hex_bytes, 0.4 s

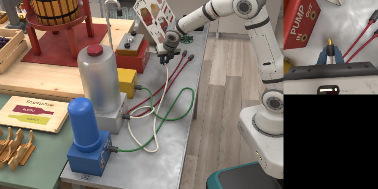R 59 943 1367, -19 92 34, 96 9 28, 20. Base. Camera 1846, -4 65 76, 100 6 0

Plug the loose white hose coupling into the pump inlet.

8177538819717BF341FEF800800800
